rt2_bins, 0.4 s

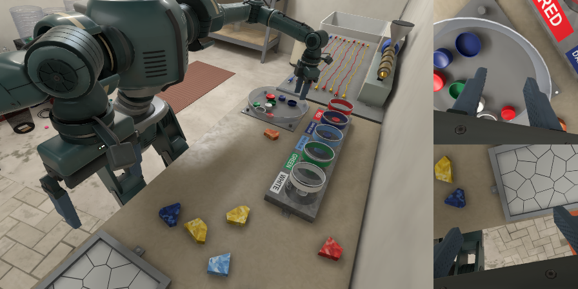R 305 -373 257, 0 0 -100, 1 -100 0, 110. L 390 466 98, 0 -1 -100, 63 -78 0, 46. Base. Camera 571 -520 585, -37 68 -64, 85 53 7

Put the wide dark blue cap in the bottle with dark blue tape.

0 128 128 128 128 128 128 0 106 167 98 127 128 144 149 128 128 128
